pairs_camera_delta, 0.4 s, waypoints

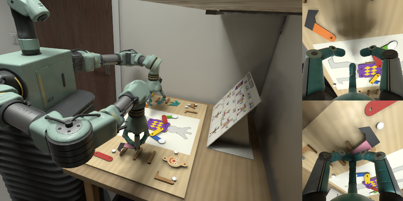R -59 185 745, -3 90 44, -13 -44 89, 0, tips 0 -8 132, 7 4 132, -7 4 132. L 12 21 1076, 0 90 43, 100 -2 4, 41, tips 0 28 133, 25 -14 133, -24 -14 133. Base. Camera 547, 4 -90 -44

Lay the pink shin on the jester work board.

R: position x=-13 y=-56 z=+102 rotation rx=-0.1 ry=-0.3 rz=-0.3 grip=-1 thumb thumb_x=+0 thumb_y=+5 thumb_z=-4 index index_x=-7 index_y=-4 index_z=-6 middle middle_x=+8 middle_y=-4 middle_z=-5 | L: position x=-37 y=-11 z=+58 rotation rx=+0.1 ry=-2.0 rz=+0.9 grip=+1 thumb thumb_x=+0 thumb_y=+1 thumb_z=+0 index index_x=+0 index_y=+0 index_z=+0 middle middle_x=+0 middle_y=+0 middle_z=-1 | base forward=+1 left=-1 turn_left=+0.0
